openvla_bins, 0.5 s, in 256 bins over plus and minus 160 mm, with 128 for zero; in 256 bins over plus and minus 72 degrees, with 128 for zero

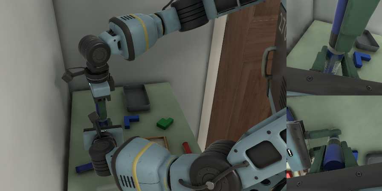R -129 50 877, 1 83 56, -31 -53 79, 32. L -131 89 909, -16 -34 93, 99 -10 13, 30. Base. Camera 1405, -1 -82 -57

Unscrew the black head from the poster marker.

128 128 128 128 129 129 108 128 128 128 128 128 128 0 128 128 128
